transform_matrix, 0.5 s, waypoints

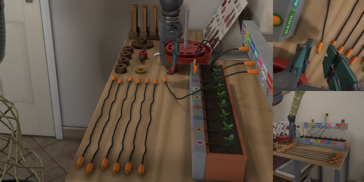R 783 36 105, 0 0 -100, -100 6 0, 32. Base. Camera 494 -1295 642, 11 89 -45, 99 -12 0
matrix: -0.061 -0.998 -0.003 0.783 -0.998 0.061 0.000 0.036 0.000 0.003 -1.000 0.105; gripper: 0.032
base: 0.000 0.000 0.000

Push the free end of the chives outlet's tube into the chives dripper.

matrix: -0.054 -0.999 -0.005 0.774 -0.999 0.054 -0.009 0.035 0.009 0.004 -1.000 0.016; gripper: 0.024
